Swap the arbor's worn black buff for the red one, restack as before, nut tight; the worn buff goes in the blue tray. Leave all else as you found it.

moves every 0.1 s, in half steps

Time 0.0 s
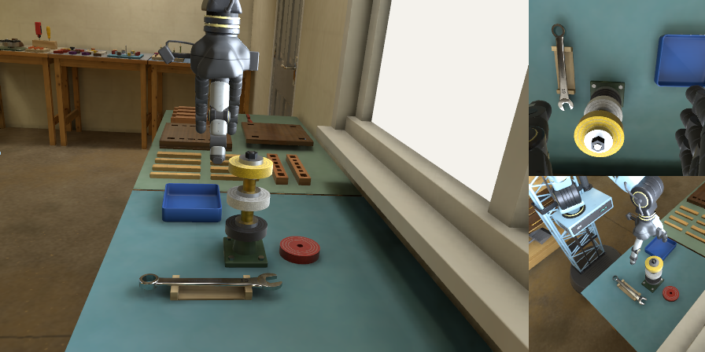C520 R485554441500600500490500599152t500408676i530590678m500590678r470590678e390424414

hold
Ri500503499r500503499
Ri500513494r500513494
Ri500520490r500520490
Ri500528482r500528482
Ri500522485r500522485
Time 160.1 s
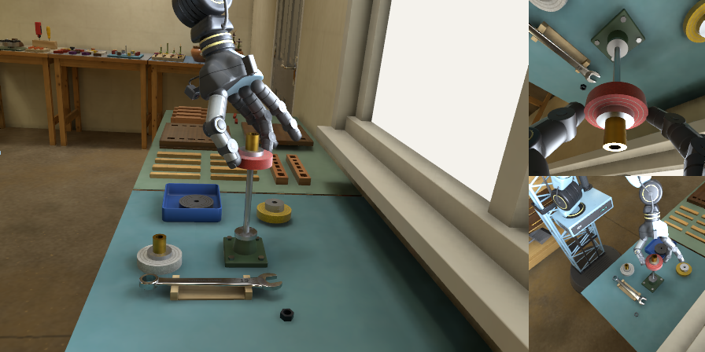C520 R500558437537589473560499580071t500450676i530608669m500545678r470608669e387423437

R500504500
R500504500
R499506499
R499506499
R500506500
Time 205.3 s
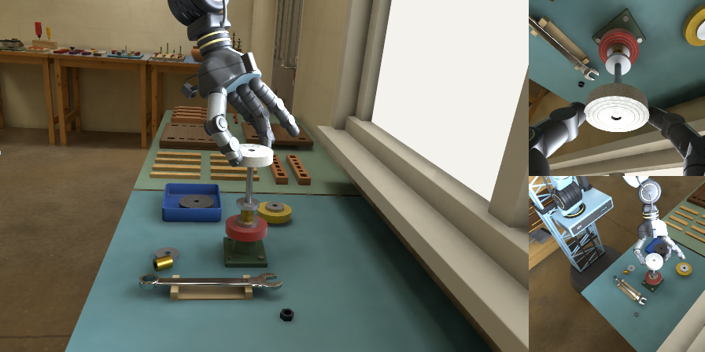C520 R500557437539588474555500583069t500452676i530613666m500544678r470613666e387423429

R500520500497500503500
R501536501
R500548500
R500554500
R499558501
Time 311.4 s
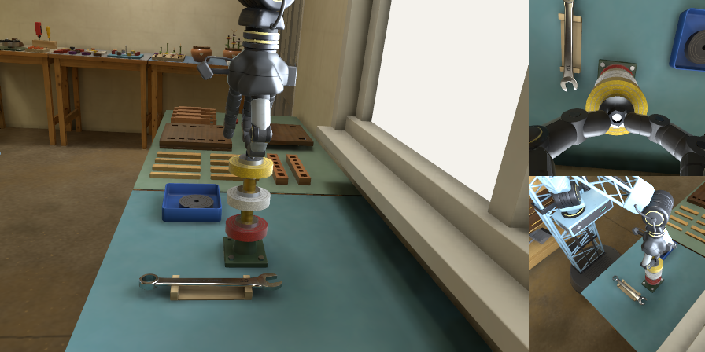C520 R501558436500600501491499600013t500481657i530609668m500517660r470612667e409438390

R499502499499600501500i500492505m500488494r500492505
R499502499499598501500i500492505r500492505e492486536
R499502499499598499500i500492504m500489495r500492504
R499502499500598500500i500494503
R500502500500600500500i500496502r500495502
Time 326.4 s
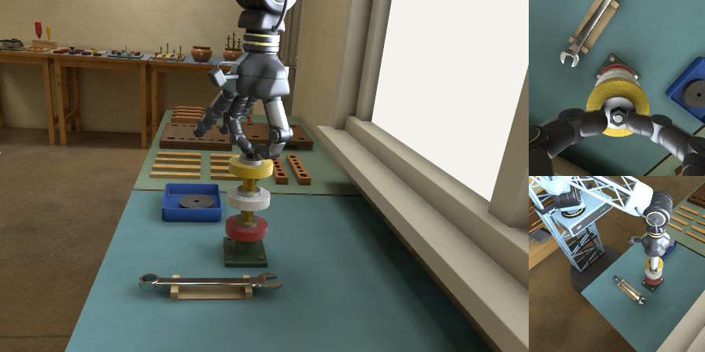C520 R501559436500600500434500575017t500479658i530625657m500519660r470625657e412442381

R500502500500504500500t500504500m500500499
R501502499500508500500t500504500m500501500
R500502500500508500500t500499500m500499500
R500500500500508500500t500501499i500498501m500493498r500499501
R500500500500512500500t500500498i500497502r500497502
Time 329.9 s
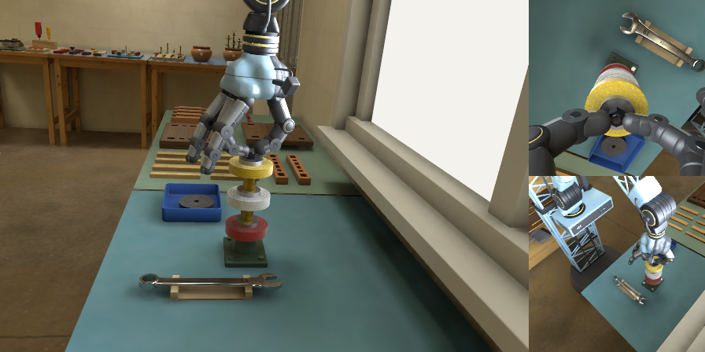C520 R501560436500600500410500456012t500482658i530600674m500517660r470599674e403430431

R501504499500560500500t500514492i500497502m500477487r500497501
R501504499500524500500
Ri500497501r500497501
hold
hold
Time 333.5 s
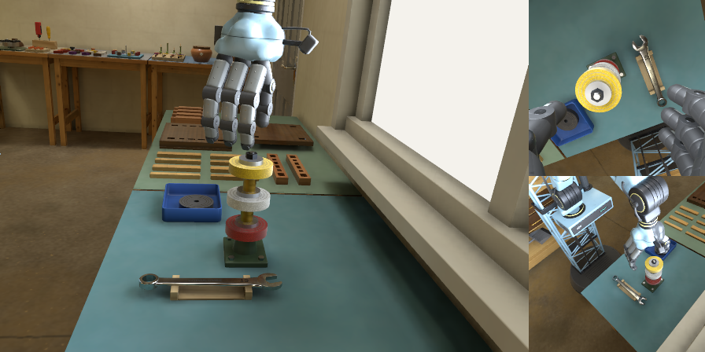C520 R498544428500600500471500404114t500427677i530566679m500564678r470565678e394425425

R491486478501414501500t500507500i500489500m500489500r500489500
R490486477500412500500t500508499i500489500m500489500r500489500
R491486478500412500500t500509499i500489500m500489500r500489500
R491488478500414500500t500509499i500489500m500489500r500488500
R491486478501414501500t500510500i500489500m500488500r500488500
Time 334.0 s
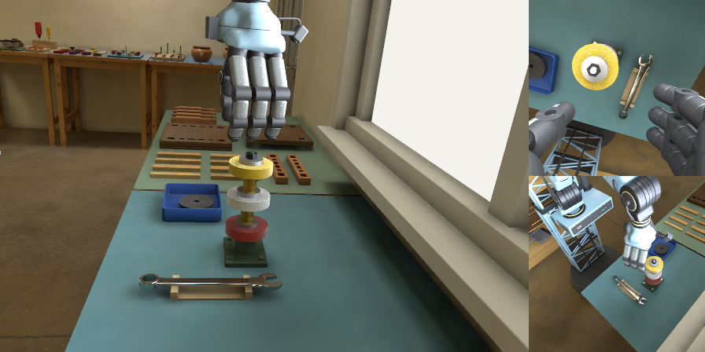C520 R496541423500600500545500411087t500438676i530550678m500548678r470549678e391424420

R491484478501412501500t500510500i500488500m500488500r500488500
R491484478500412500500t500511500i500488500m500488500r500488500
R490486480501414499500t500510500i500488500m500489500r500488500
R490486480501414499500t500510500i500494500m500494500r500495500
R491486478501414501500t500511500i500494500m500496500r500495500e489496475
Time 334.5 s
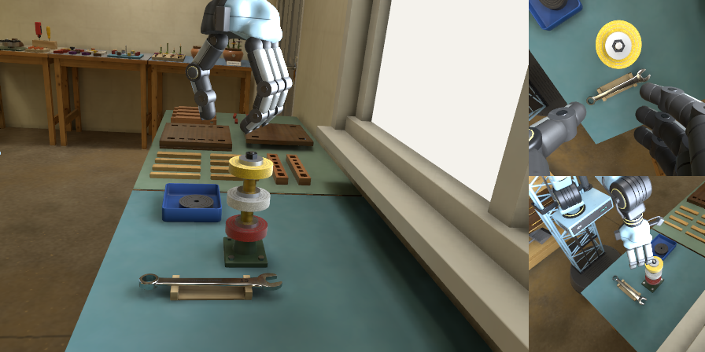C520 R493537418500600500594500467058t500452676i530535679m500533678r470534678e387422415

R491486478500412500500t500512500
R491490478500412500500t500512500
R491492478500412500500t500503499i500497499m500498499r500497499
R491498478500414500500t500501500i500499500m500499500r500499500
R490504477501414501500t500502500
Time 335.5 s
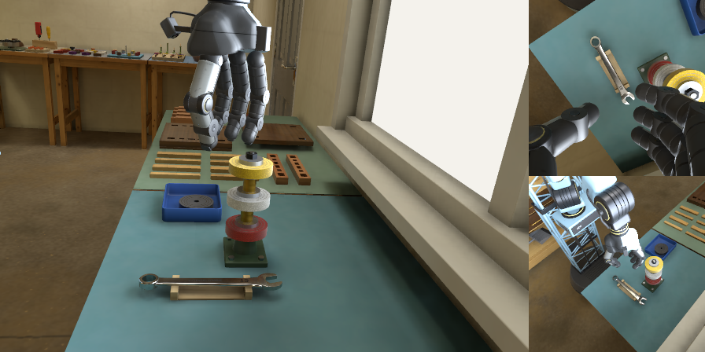C520 R489544406500600500536500593042t500466675i530530678m500531678r470531678e385422406

R491594481500422500500m500501500
R492606485500436500500r500501500
R493614490500454500500
R496614493500468500500e555534462
R497614494500478500500e559536464
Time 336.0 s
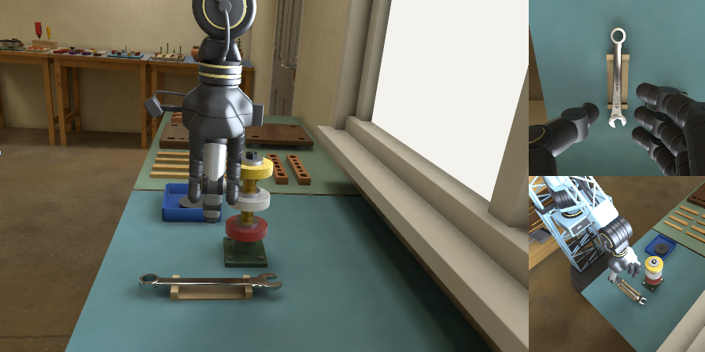C520 R487572403499600500492500600042t500466676i530531678m500531678r470532678e397429397

R497606497501486499500
R499590499
R499566501499498499500
R499534499
hold
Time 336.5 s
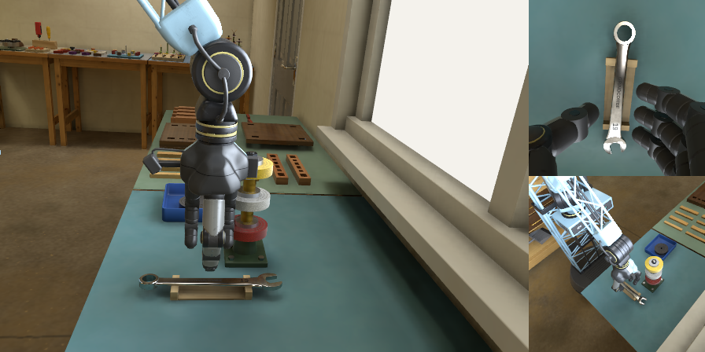C520 R487589403499600500487500599042t500466676i530531678m500531678r470532678e408436393

hold
R500498500
hold
hold
R505516503
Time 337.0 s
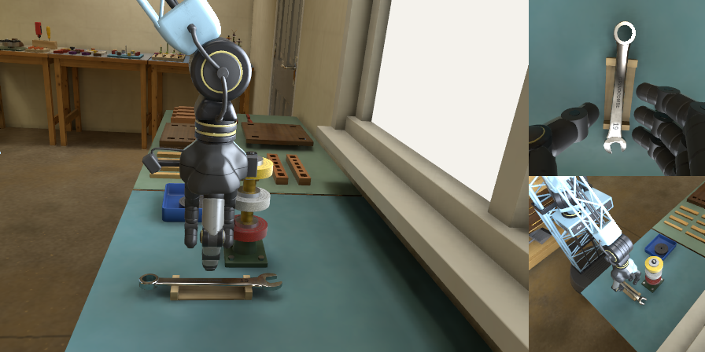C520 R487589403500600500487500599042t500466676i530531678m500531678r470532678e408436393

R510536505501502499500
R510554505
R504556502500502500500
R499546501
R499532501
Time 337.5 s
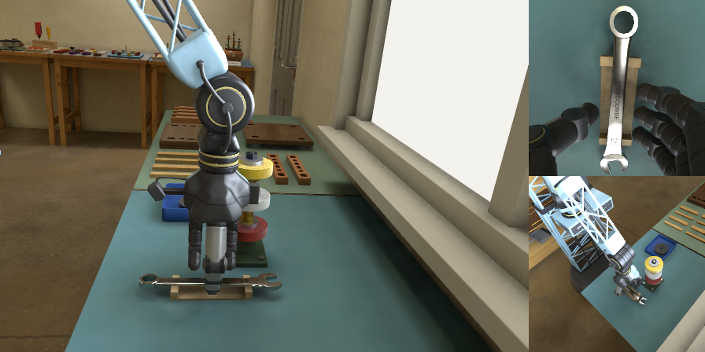C520 R488601404499600500489500599042t500466676i530531678m500531678r470532678e416442392

R500520500
R500518500
hold
hold
hold
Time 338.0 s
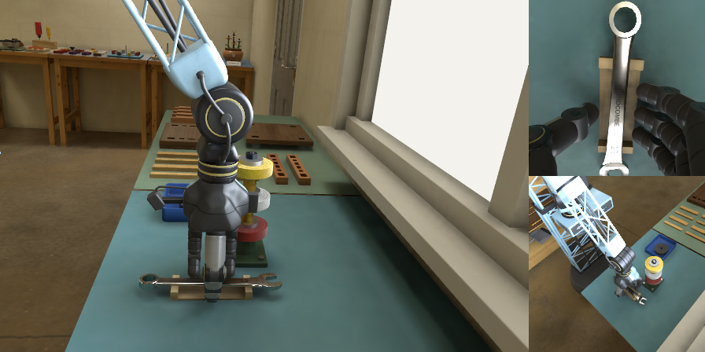C520 R488604404500600500488500599042t500466676i530531678m500531678r470532678e418444392

R500500500
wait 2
Rt500501500i500498500m500498500r500498500
Rt500504500i500495500m500495500r500495500
hold
Rt500504500i500495500m500495500r500495500
Rt500504500i500495500m500495500r500495500
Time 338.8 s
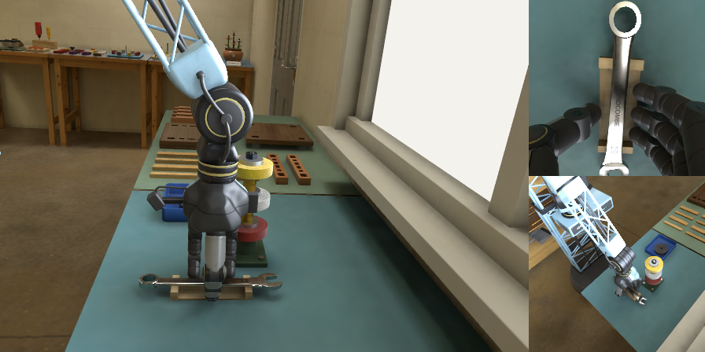C520 R488604404500600500488500599035t500469676i530527678m500527678r470527678e418444392

Rt500504500i500495500m500495500r500495500
Rt500504500i500495500m500495500r500495500
Rt500504500i500495500m500495500r500495500
Rt500504500i500495500m500495500r500495500
Rt500504500i500495500m500495500r500495500
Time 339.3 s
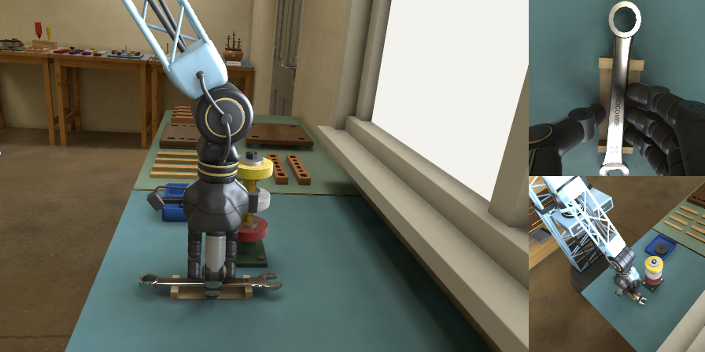C520 R488604404500600500488500599022t500475675i530520678m500520678r470520678e418444392

Rt500504500i500501500m500495500r500495500
Rt500504500i500502500m500495500r500495500
Rt500503499i500497499m500498499r500498499
Rt500512495i500491497m500494497r500494497
Rt500520491i500487496m500490495r500490495
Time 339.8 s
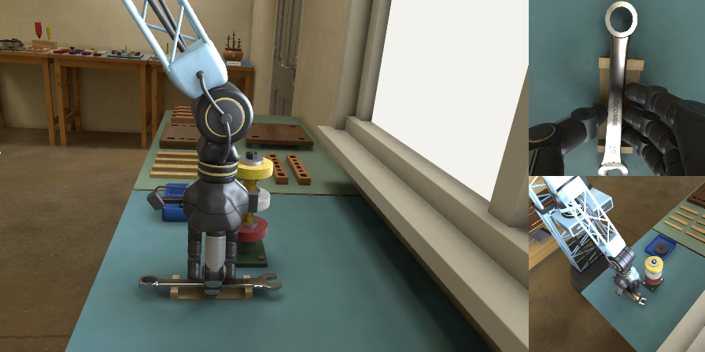C520 R488604404500600500488500599017t500477676i530518678m500517678r470517678e418444392

Rt500522490i500488496m500488495r500488495
R500496500i500488496
R500484500
R500470500
R499456501
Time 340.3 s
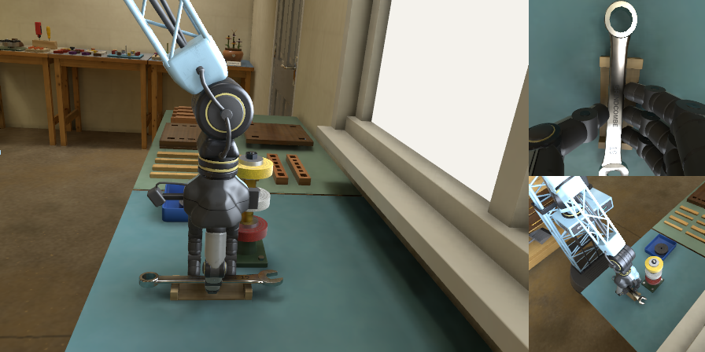C520 R488601404500600500488500599014t500479675i530516678m500516678r470516677e417442392

R499444501
R494422503500496500500
R488402505500492500500
R478394512500488500500
R471394515500484500500
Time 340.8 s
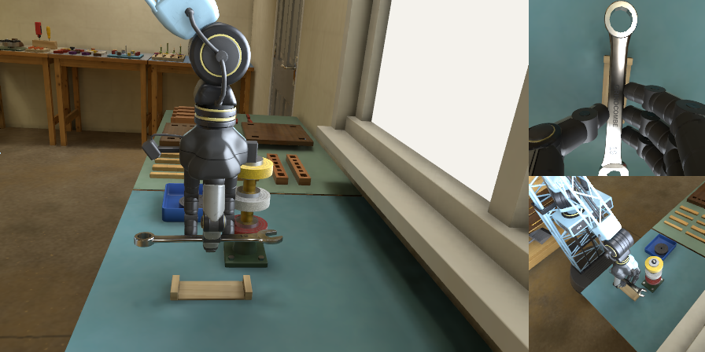C520 R486581405500600500484500599014t500479675i530516678m500516678r470516677e403432395

R462400521501480501500
R453402523501476501500
R445408528501470501500
R442418531500468500500
R447452528501472501500
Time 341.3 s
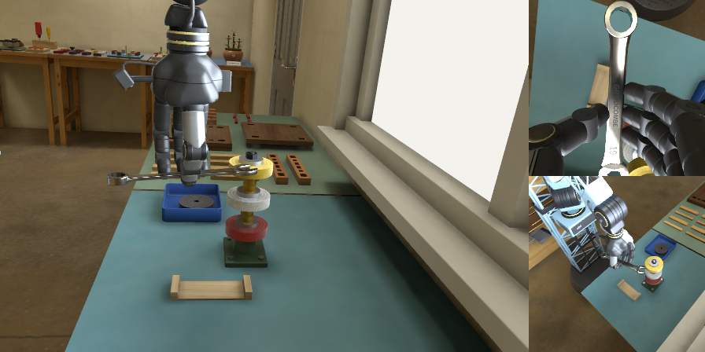C520 R474558411501600500462500593014t500479675i530516678m500516678r470516677e380421402

R461486522500478503500
R480506510
hold
R499500501
hold
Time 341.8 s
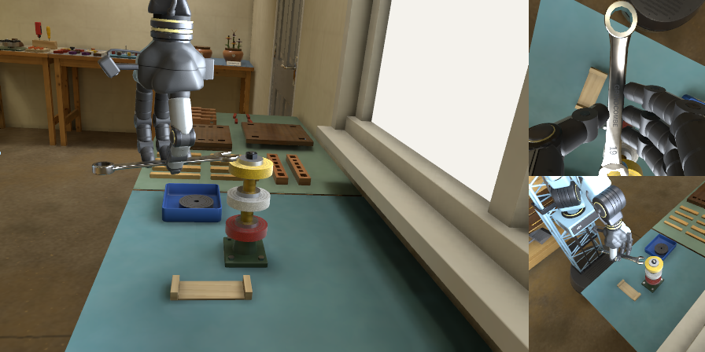C520 R469556414500600500454500589014t500479675i530516678m500516678r470516677e376419404

hold
hold
R511502512
R521504527500502500500
R528504531
R525502526
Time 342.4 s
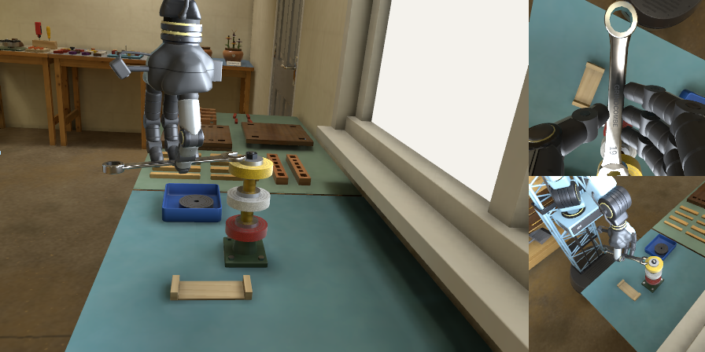C520 R472557418499600500454500589014t500479675i530516678m500516678r470516677e380420404

R520500520501502499500
R516500515
R515498514
R515498514
R513498512
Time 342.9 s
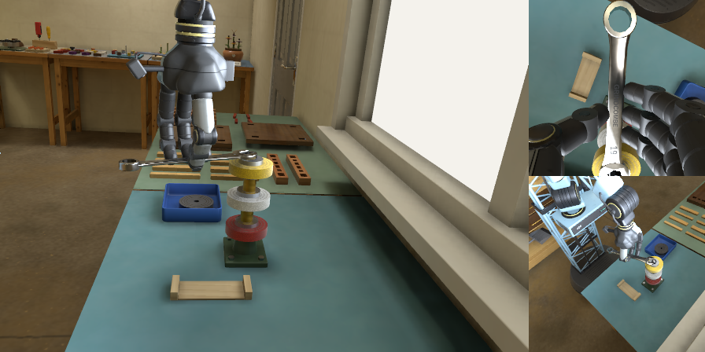C520 R477557422500600500455500589014t500479675i530516678m500516678r470516678e384422403

R512498511
R509498508
hold
hold
hold
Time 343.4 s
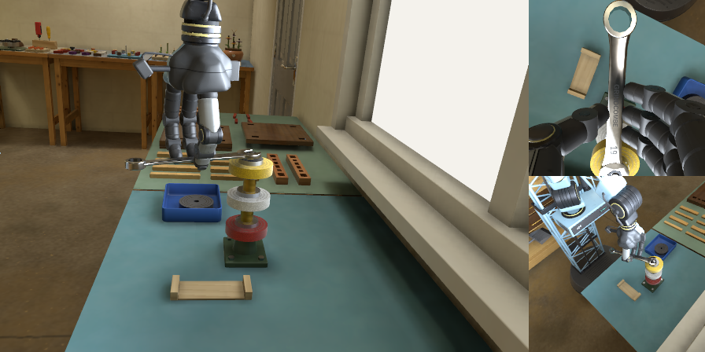C520 R478557424500600501455499589014t500479675i530516678m500516678r470516678e385423403

R498498507500508500500
R495498515500518500500
R492498521499522499500
R492500518499522499500
R495500515500514500500
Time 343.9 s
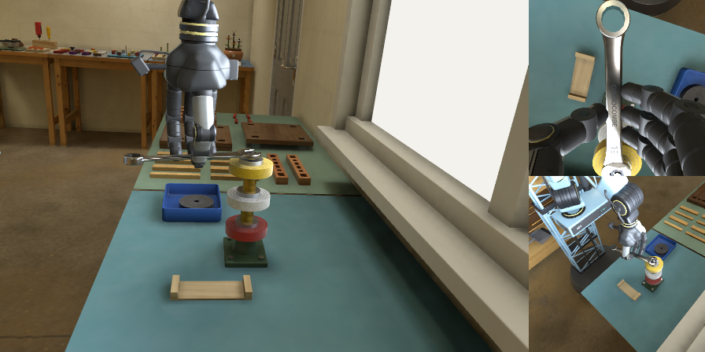C520 R477557427500600500468500595014t500477675i530513677m500515677r470517678e385422406

hold
hold
hold
R496500514500512500500
R493500522500522500500
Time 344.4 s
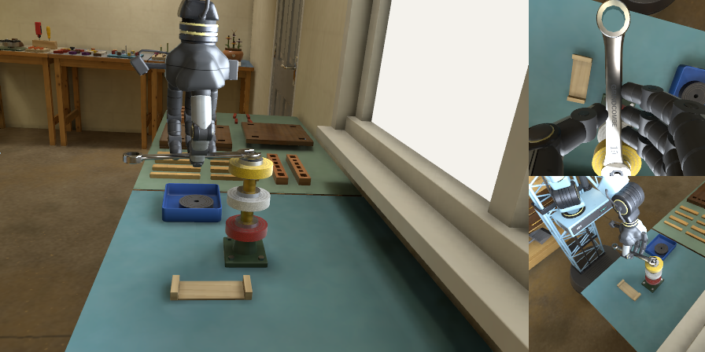C520 R477557428500600500474500596014t500477675i530513677m500515677r470516677e385422406

R493500519500518500500
Ri500493497m500491497
hold
hold
R498500515500512500500
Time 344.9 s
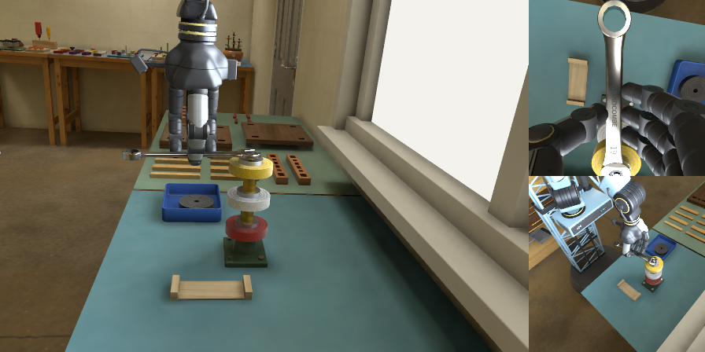C520 R476557430500600500479500598014t500477675i530513677m500515677r470516677e384422407

R496500522500522500500
R495500521500518500500
R498500513
hold
hold
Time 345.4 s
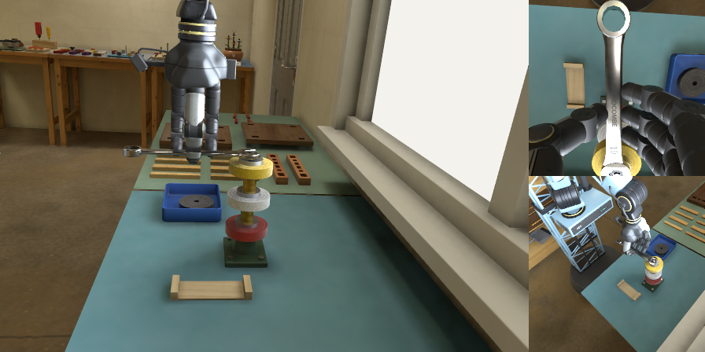C520 R476557432500600500488500599014t500477675i530513677m500515677r470516677e384421409

R498500515500512500500
R499500523500522500500
R497500521500518500500
hold
hold
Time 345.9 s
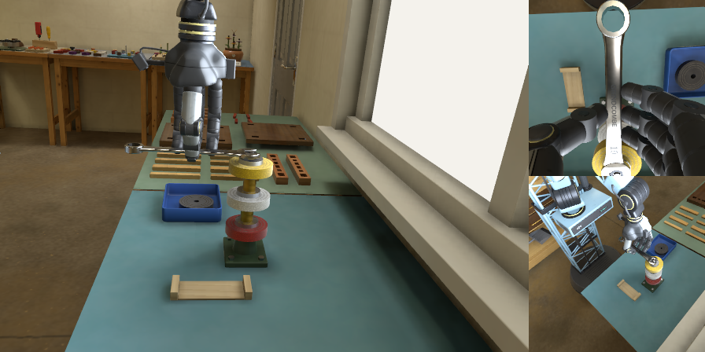C520 R475557434500600500498500600014t500477675i530513677m500515677r470516677e384421410

R501498516503512500500
R500498524501520499500
R500500521500518500500
hold
hold
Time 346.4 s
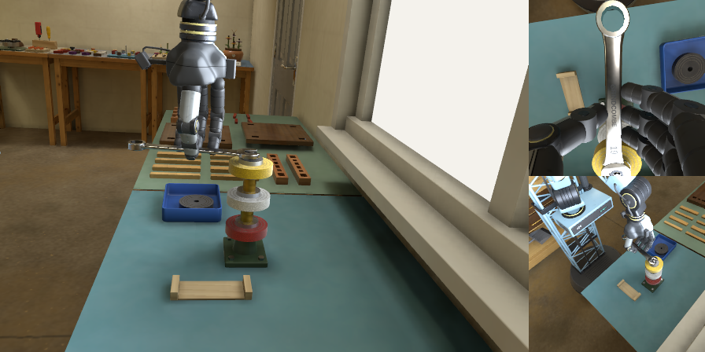C520 R475557437500600500508500600014t500477675i530513677m500514677r470516677e385421411

R500498506
hold
R501500510500506500500
R502500520500516500500
R503500521500520500500
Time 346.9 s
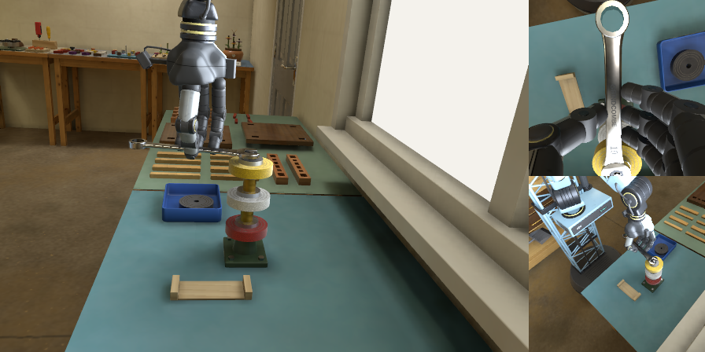C520 R475557438500600500514500599014t500477675i530513677m500514677r470516677e385421412

R502498517
hold
hold
hold
R502500514501512499500
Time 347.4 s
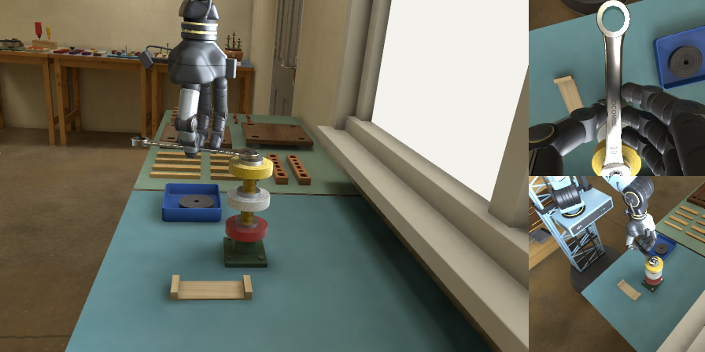C520 R475557439500600500518500598014t500477675i530513677m500514677r470516677e385421412

R503500521501520499500
R505498520500516500500
R504498513500508500500
hold
hold
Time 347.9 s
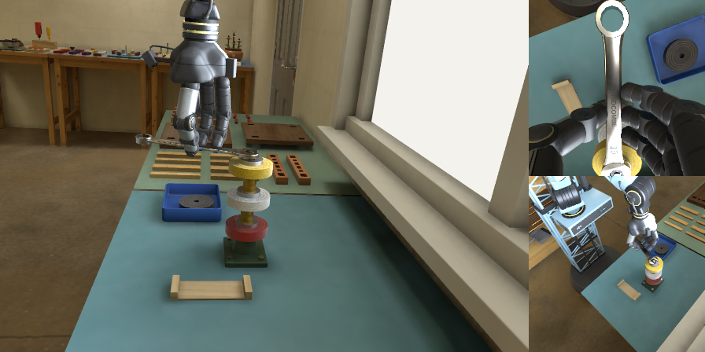C520 R476557442500600500526500596014t500477675i530513677m500514677r470516677e386422413

R505500514500512500500
R506500522500520500500
R506498522500516500500i500494498
hold
hold
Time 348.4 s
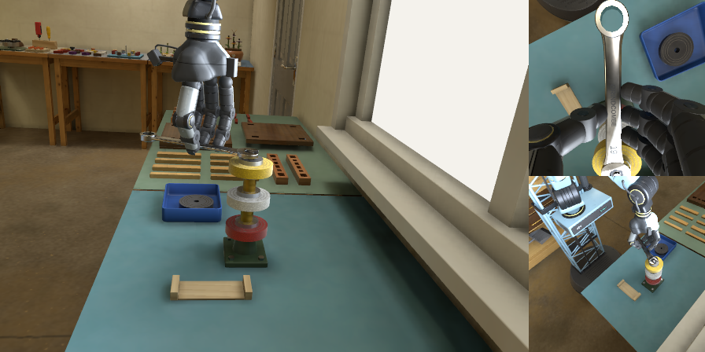C520 R476557444500600500535500594014t500477675i530512677m500514677r470516677e387422414

R503500506
hold
R504500510501508499500
R508500517500518500500t500524490
R507498520500520500500
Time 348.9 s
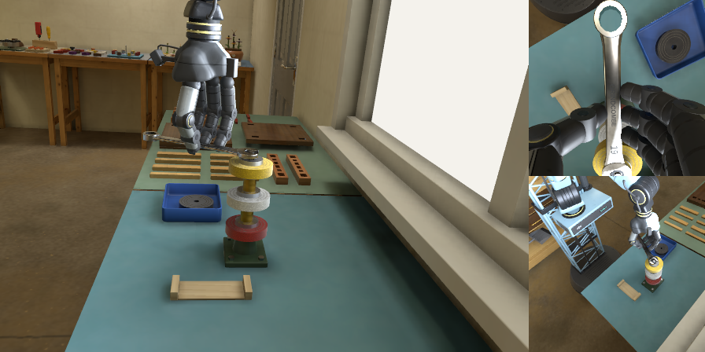C520 R477557445500600500541500591014t500477675i530512677m500514677r470516677e387422415

hold
hold
R503500506
hold
R503500506500504500500
